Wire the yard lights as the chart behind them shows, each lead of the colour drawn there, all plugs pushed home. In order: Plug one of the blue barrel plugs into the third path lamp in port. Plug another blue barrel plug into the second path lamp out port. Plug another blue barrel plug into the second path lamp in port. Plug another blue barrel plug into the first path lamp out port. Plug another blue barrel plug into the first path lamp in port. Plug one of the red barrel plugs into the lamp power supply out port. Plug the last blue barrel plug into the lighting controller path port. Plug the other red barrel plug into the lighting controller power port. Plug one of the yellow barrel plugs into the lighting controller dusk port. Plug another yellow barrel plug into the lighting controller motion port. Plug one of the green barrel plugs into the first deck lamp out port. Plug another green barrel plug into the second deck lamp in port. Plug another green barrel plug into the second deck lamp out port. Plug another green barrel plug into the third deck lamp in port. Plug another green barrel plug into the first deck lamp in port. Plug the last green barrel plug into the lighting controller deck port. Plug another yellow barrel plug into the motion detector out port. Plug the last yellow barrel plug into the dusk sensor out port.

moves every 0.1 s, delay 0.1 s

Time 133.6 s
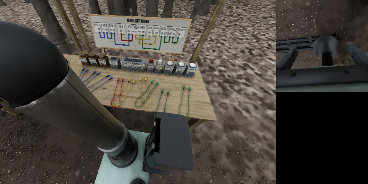C551 R375596285500600500517500599110e463519277 E420552

hold
B500500497
B500500490
B500500481
B500500471
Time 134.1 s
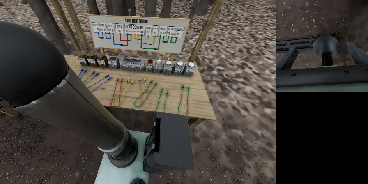C551 R375596285500600500516500599110e463519277 E420552

B500500461
B500501452
B500501445
B500501439
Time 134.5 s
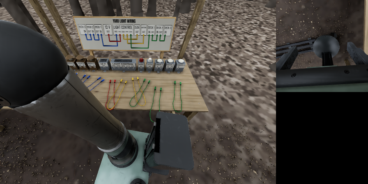C551 R375596285500600500517500599110e463519277 E420552

B500500433
B500500428
B500501424
B499501422
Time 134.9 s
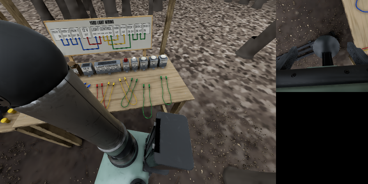C551 R375596285500600500517500599110e463519276 E420552

B499501421
B500501421
B500500422
B500500425
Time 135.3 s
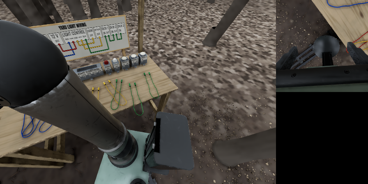C551 R375596285500600500517500599110e463519277 E420552

B500501428
B499501433
B499500439
B500500446
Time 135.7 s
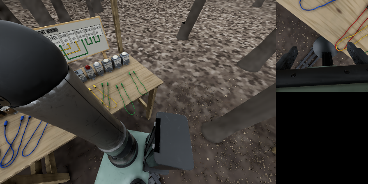C551 R375596285500600500517500599110e463519277 E420552

B500500453
B500500462
B500500471
B500500481
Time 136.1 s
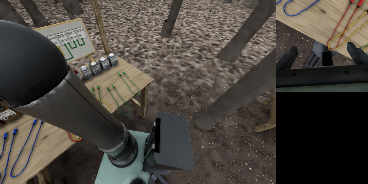C551 R375596285500600500517500599110e463519277 E420552

B500500490
hold
hold
hold
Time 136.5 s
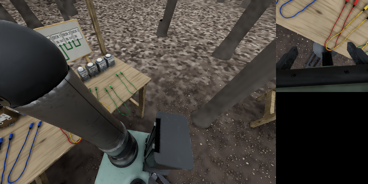C551 R375596285500600500517500599110e463519277 E420552

hold
hold
E510497
E534491
E568482
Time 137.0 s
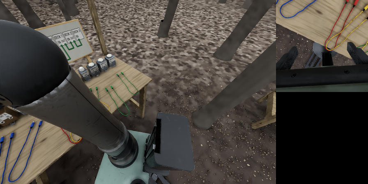C551 R377596288500600500519500598110e464519278 E421551

E600473
E621467
E626466
E615469
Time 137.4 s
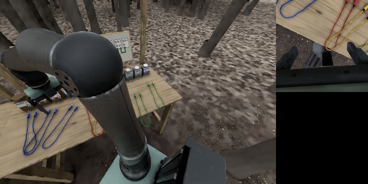C544 R410598332500600500557500582110e486521288 E445545

E588476
E553486
hold
hold
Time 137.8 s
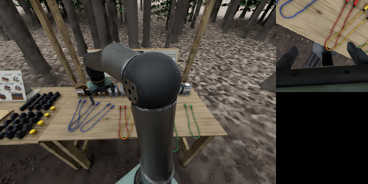C539 R453600357500600500583500556110e508523288 E466539

hold
hold
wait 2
R493500507502502501460
R485501515505505501460
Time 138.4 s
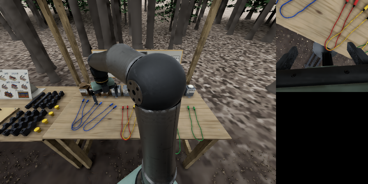C538 R455600358500600500584500554110e509523288 E467539

R473503524506507502460
R464505532507507502460
R459508537507508502468
R457510537508509503500
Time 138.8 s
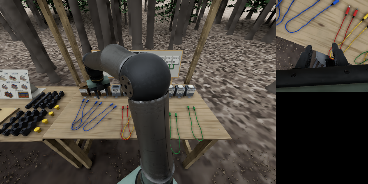C538 R444601368498600508589498546031e503525296 E467539

R457513535509509503500
R457515534509509503500
R457518534509509503500
R457519533510510503500
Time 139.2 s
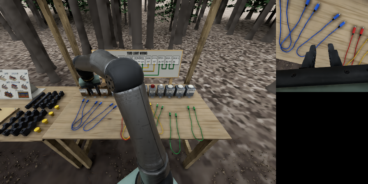C538 R425607383496598521594496533026e491533309 E467539

R457521531510510503500
R457523530509509503500
R458525530509509503500
R459526528509509503500
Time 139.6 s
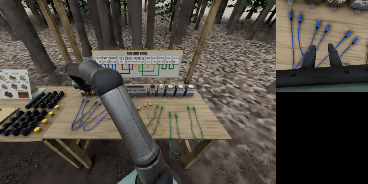C538 R406616397497594534598497519026e475545318 E467539

R462525524508508502500
R468522521508507502500
R477516516507506502500
R486510510506506502500
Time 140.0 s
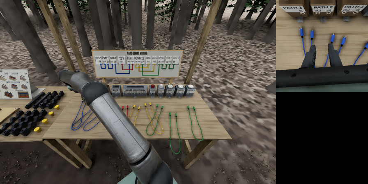C538 R390627408499589545600498506026e459562323 E467539

R493504505
hold
hold
hold
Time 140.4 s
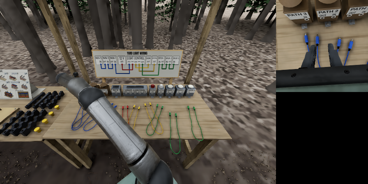C538 R386629411500587550600500500026e455567324 E467539

R495507503504499500500
R489515508507498500500
R480527513508497500500
R474535517509497501500
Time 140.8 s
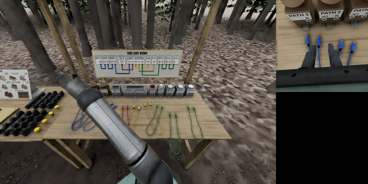C538 R384632412499584554600500502026e453569323 E467539

R472537517510497501500
R475533515510496501500
R481523512509497501500
R488514508508498501500
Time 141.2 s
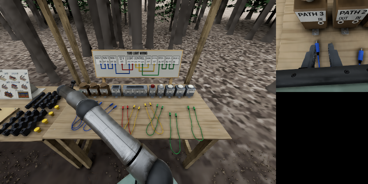C538 R372648419495576565600500507026e444587325 E467539

R494506504505498500500
hold
hold
hold
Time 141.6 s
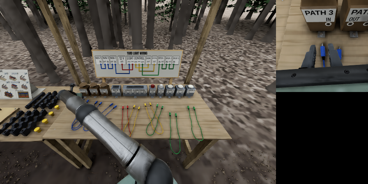C538 R369651421493571570600500510026e442592324 E467539

R500507500
R500514501
R500521501500499500500
R500522501
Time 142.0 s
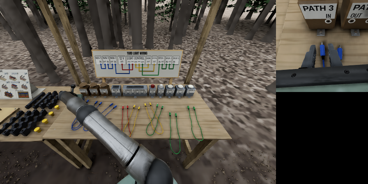C538 R369655422493571570600500510026e442594325 E467539

R501519500
R500511500
R500504500
hold
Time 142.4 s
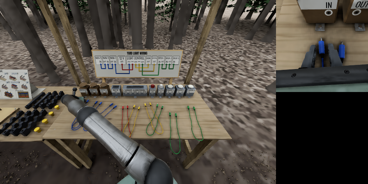C538 R369662422493571570599500510026e441597325 E467539

hold
R500500500500500500474
hold
hold
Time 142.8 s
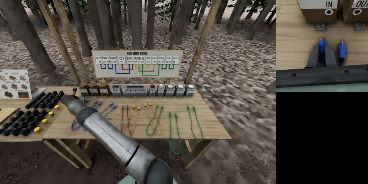C538 R369662422493571570599500510011e441597325 E467539

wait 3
R500495500500500502500
R500489501500501505500
R501480503499503509500
R504476506499504513500
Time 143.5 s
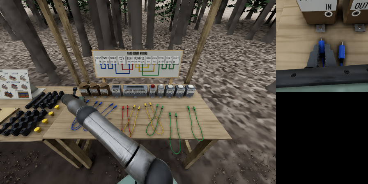C538 R369660422491570570599503510011e441595325 E467539

R508482511499504515500
R510494515499505516500
R507502514499504514500
R503503510500503510500
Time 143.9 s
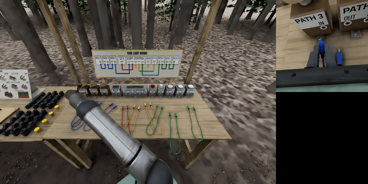C538 R372653426480568570597525503011e445585325 E467539

R501501505500502505500
R500501501500500502500
hold
hold
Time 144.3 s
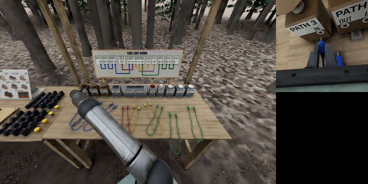C538 R373654429476566571594534500011e446584326 E467539

hold
hold
R500500503
R500500507
R500500509
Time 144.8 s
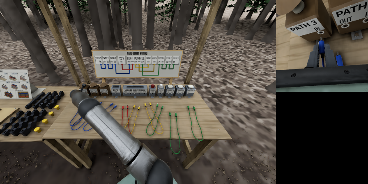C538 R373654430475566571594534500011e446585327 E467539

R501500509
R502499511501501500500
R502499512
R504499514502501500500
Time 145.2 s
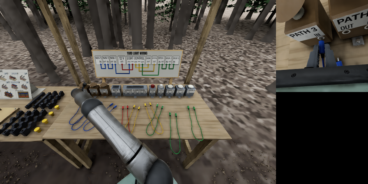C538 R373654433476566571594534500011e447588330 E467539

R506499516503502500500
R506498514
R505498512
R503499506502501500500
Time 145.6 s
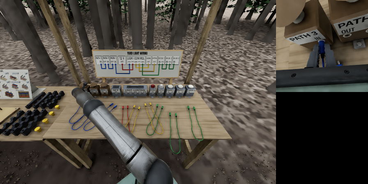C538 R373654436476566571594535500011e448591332 E467539

R501500501501500500500
R502500501
R502500502
hold
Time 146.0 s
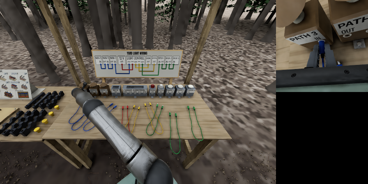C538 R373654435475566571594535500011e448590331 E467539

hold
R501500500500500499500
R501500499
hold
hold
R500500500500500500500
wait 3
R500500499500500500510
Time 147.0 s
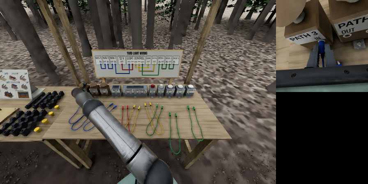C538 R373654435476566571594534500011e447590331 E467539

R500500499500500500507
hold
hold
R501498499
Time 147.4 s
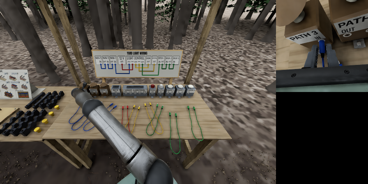C538 R373654435476566571594534500018e447590331 E467539

R503493497499500499500
R505488492499501496500
R508485483499502491500
R510488475499503487508
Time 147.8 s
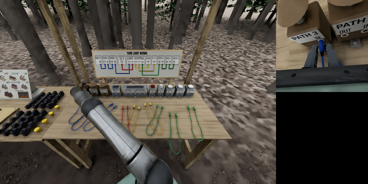C538 R374650432479568571595530499018e448587329 E467539

R511499472500504485500
R511508476500504484500
R508508483499504485500
R506505490499503488500
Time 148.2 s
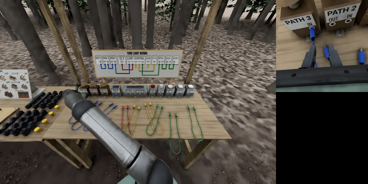C538 R379650421498570571600508494026e444582321 E467539

hold
R501501499
hold
hold
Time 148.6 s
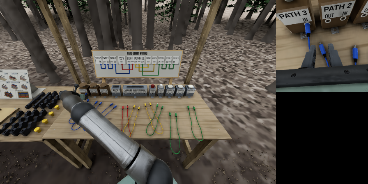C538 R380651420505571571600500492026e442585320 E467539

R500503502500494500500
R501507504500488500500
R501513504500485500500
R500519503500484500500
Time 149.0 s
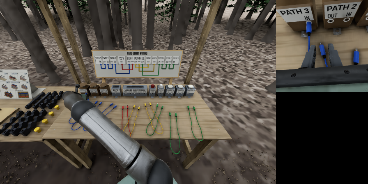C538 R380653421497571571600500504026e443582320 E467539

R500520502500488500500
R500517500500493500500
R499512499
R500507500500499500500
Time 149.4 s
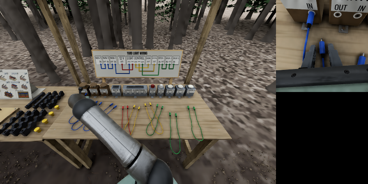C538 R380661421486571569598500519026e445580322 E467539

hold
hold
R500500500500500500474
hold
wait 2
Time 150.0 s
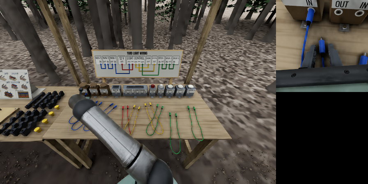C538 R380663421486571569598500520026e445581322 E467539

hold
hold
hold
hold
R500491500500502500500
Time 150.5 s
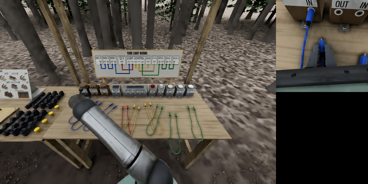C538 R380663421486571569598500520011e445581322 E467539

R502483502500505500500
R509479509500508500500
R517482517500511500500
R516490518500511500500
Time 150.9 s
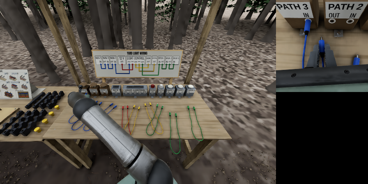C538 R383656424492571570599500511011e445580322 E467539

R510499514500509500500
R504502507
hold
R501499500
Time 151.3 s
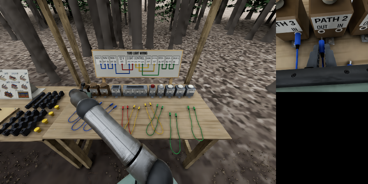C538 R387654429500571571600500500011e446583325 E467539

hold
hold
hold
R500500504
R500500507
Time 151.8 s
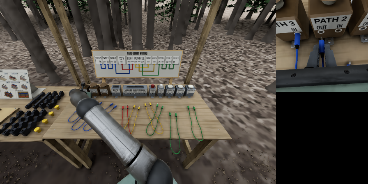C538 R387654429500571571600500501011e446583325 E467539

R501501509
R500500509
R501499510
R503499511501501500500
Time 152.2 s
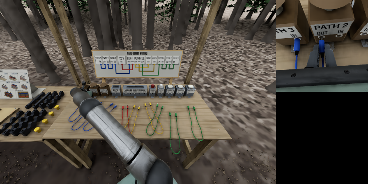C538 R387654433500571571600500500011e447586328 E467539

R504499513502501500500
R505499516503501500500
R505499514
hold
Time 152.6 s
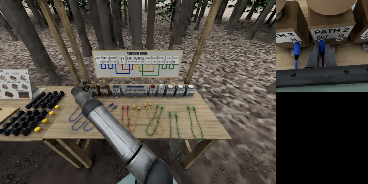C538 R387654435500571571600501500011e447589331 E467539

R503499506502500499500
R501500501501500499500
R501500501
hold
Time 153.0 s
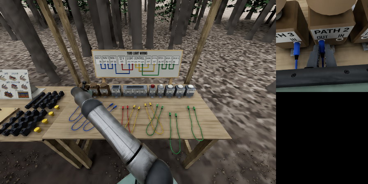C538 R387654435500570571600500500011e447589330 E467539

hold
R501500501500500500500
R500500499
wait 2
R500500499500500500515
hold
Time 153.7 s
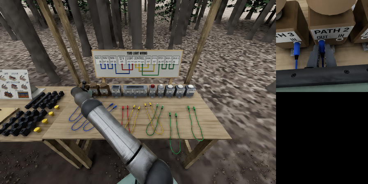C538 R387654435500570571600500500011e447589329 E467539

hold
R500500500
R500497499
R501490496499501500500
